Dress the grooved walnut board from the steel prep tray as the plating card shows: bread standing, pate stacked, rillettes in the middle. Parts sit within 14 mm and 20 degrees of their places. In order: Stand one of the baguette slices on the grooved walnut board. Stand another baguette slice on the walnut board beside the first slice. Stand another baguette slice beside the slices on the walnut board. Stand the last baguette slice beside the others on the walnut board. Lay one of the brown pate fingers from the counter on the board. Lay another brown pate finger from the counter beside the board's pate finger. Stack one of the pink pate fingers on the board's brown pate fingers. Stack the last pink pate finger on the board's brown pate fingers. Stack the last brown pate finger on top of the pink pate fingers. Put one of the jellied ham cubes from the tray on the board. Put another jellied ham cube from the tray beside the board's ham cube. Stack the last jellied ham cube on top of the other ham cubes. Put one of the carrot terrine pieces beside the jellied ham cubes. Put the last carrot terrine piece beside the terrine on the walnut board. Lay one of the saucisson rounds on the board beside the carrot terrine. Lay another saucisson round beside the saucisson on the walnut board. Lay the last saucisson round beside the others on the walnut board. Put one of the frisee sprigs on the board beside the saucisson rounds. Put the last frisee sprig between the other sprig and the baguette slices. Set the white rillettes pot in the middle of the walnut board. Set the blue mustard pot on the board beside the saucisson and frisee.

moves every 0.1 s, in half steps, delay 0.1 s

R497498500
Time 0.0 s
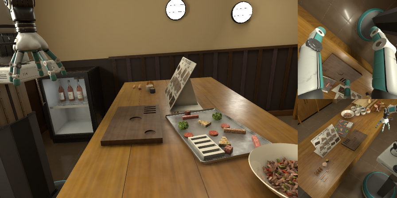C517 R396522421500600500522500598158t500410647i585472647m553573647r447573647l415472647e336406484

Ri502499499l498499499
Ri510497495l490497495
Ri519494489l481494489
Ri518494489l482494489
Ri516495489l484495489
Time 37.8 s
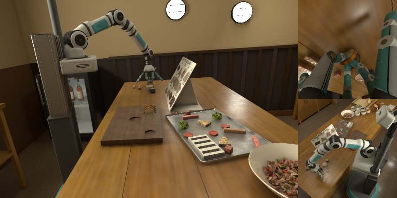C517 R495586653501598480501480402011t500486647i611464631m509511647r493510647l388464629e442455611

Rt500504497i501500499m498498498r502496497
Rt500507496i499500501m497495496r504494495l503501503
Rt500511494i495502504m496494495r506492494l506502505
Rt500510495i493502506r505493495
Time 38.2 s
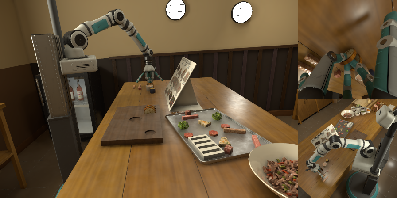C517 R495586653501598480501480402009t500486647i611464631m508510647r494509647l388464630e442455611

Ri494502505l506502505
Ri494502505r504492495l506502505
R498498496l506502504
Ri496501503l506502504
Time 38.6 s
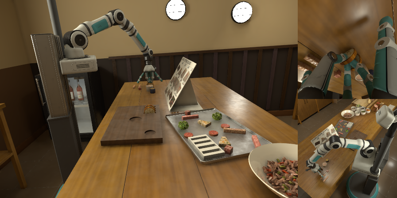C517 R495586653501598480501480402008t500487647i604466637m508510646r494509647l395466636e442455611

Rl507502504
R500496497l507502504
Rl507502504
R500494497l506502503
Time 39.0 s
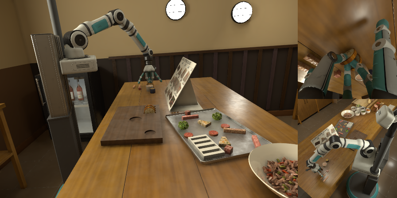C517 R495586653501598480501480402008t500487647i600467640m507510646r494509647l403469641e442455611

R498478496l505502503
R497458493
R499440474
R498434447
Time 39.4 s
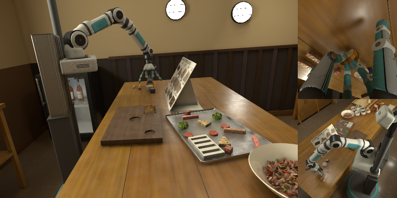C517 R495580652501598480501480402008t500487647i600467640m507510646r494509647l410471645e441449608

R499444421
R498464406497500500500
R498480398
R498488396
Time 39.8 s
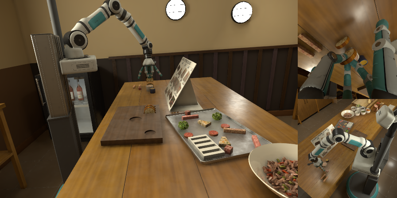C517 R495570637501598479501479402008t500487647i600467640m507510646r494509647l410471645e439438600

R497492393497500500500
R499496391
R499498391497500500500
R499498391497500500500
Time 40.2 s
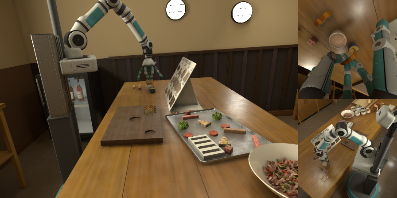C517 R495569614501598478501478402008t500487647i600467640m507510646r494509647l410471645e439430589

R497498393497500500500
R497500390497500500500
R499500391497502500500
R497498393497502500500
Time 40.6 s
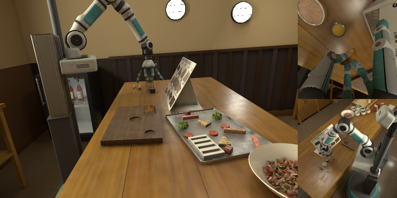C517 R495569590500597477502477403008t500487647i600467640m507510646r494509647l410471645e440426578

R497498393496500499500
R497500390
R499498391
R499498391497500500500
